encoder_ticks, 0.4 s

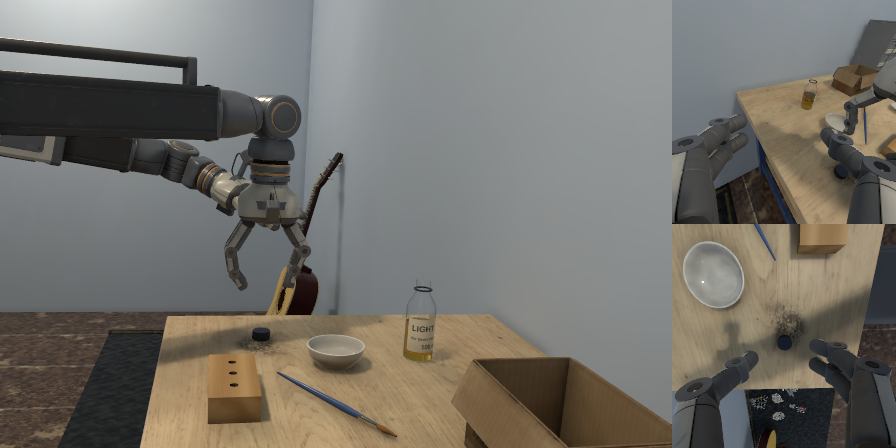R joints -25 90 244 0 -91 -157, 651 111 104, -1 0 -100, -100 -3 1, 55, tips 0 -37 145, 12 35 146, -12 35 146. L joints 26 80 96 71 -58 3, 696 270 166, 78 -52 -36, -54 -84 4, 80, tips 0 49 145, 12 -48 146, -12 -48 146. Torso joints 615. Camera 562 -820 350, 20 97 -17, 98 -19 6
1764,3077,244,2048,1016,263,55,0,-37,145,12,35,146,-12,35,146,2347,2958,96,2860,1383,2087,80,0,49,145,12,-48,146,-12,-48,146,615

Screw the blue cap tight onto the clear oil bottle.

1745,3041,257,2047,1055,188,56,0,-37,145,12,36,146,-12,36,146,2358,2913,105,2963,1363,1963,80,0,50,145,12,-48,147,-12,-48,147,615
